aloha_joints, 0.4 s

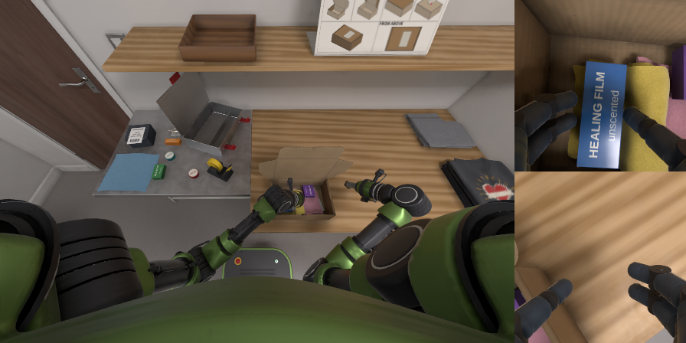R joints 49 -9 133 49 -108 84, 388 -422 136, 37 -21 -91, -50 -87 0, 53, tips 0 -35 145, 12 35 146, -12 35 147. L joints -52 -1 110 11 -66 135, 383 -141 47, 34 0 -94, 0 -100 0, 44, tips 0 31 145, 12 -30 146, -12 -30 146. Torso joints 613. Base. Head 0 60. Camera 99 -1 802, 50 0 -87, 0 -100 0
[-0.913, -0.018, 1.925, 0.201, -1.160, 2.350, 0.35, 0.000, 0.031, 0.145, 0.012, -0.030, 0.146, -0.012, -0.030, 0.146, 0.849, -0.151, 2.317, 0.848, -1.880, 1.474, 0.42, 0.000, -0.035, 0.145, 0.012, 0.035, 0.146, -0.012, 0.035, 0.147, 0.613, 0.000, 0.000, 0.000, 0.001, 1.048]

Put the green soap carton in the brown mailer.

[-0.900, -0.005, 2.124, 0.187, -1.367, 2.379, 0.38, 0.000, 0.034, 0.145, 0.012, -0.033, 0.146, -0.012, -0.033, 0.146, 0.849, -0.151, 2.317, 0.848, -1.879, 1.474, 0.43, 0.000, -0.035, 0.145, 0.012, 0.035, 0.146, -0.012, 0.035, 0.147, 0.613, 0.000, 0.000, 0.000, -0.001, 1.048]
